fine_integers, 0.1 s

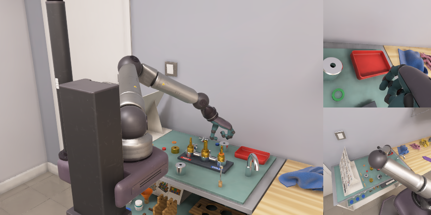R 616 -77 121, -1 0 -100, 67 -74 0, 26, tips 17 18 106, 16 75 107, 6 43 74, -10 40 66, -21 39 60. Base. Camera -608 -609 724, 77 56 -32, 58 -81 -1
61592,-7663,12137,29293,11330,-90,2570,1652,1843,10646,1627,7505,10734,620,4322,7371,-968,4042,6572,-2145,3891,5954,0,0,0

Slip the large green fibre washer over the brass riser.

65466,-5712,7752,29826,9774,19,2539,1570,1866,10648,1582,7505,10722,621,4323,7382,-974,4039,6502,-2160,3887,5929,-1,1,0
